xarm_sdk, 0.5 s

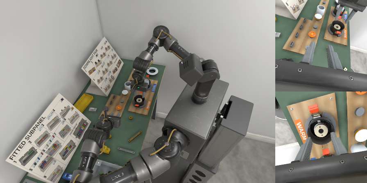R 444 -109 87, 1 0 -100, 96 28 1, 47. L 449 145 160, 30 -78 -54, -93 -36 0, 30. Base. Camera 5 557 1024, 37 -55 -75, -84 -54 -2
right.set_servo_cartesian([443.5, -108.6, 87.4, 179.4, 0.0, 106.1])
right.set_gripper_position(365)
left.set_servo_cartesian([449.2, 145.2, 160.3, -180.0, -57.0, -68.8])
left.set_gripper_position(231)
base.move(0.0, 0.0, 0.0)

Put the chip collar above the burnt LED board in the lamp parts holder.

right.set_servo_cartesian([443.6, -108.2, 61.4, 179.5, 0.0, 106.1])
left.set_servo_cartesian([449.3, 145.0, 160.3, -179.9, -57.0, -68.9])
